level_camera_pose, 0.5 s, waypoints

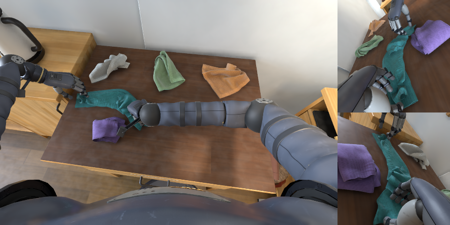R -130 638 306, -1 100 1, -61 -2 79, 38, tips 15 21 124, 21 73 125, 4 73 125, -13 74 122, -28 76 110. L -412 609 406, 2 100 0, -98 2 -19, 43, tips 15 -24 124, 21 -96 125, 4 -70 125, -13 -70 121, -28 -72 109. Base. Head 0 62. Camera 1457, 0 88 47, 100 0 0
R468660326499600501439498579038t500500500i500500500m500500500r500500500l500500500 L397652351502600500402502481043t500500500i500500500m500500500r500500500l500500500 B500500500 E500500

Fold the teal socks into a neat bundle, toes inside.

R467660327499600501439498579037 Li501500500r500501500
